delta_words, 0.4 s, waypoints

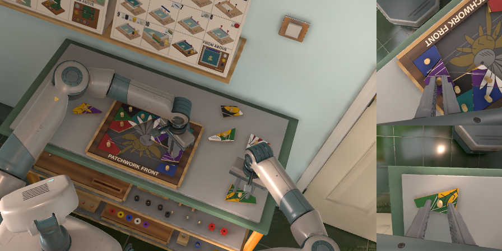R 329 1394 656, 0 100 1, -89 0 45, 36. L 85 1377 791, 0 100 0, -65 0 76, 12. Base. Camera 1451, 8 83 55, 100 -10 0

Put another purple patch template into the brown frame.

R left 1 up 1 away 2 tipaway 0 L left 2 away 1 tipaway 0 close 12 B500500500
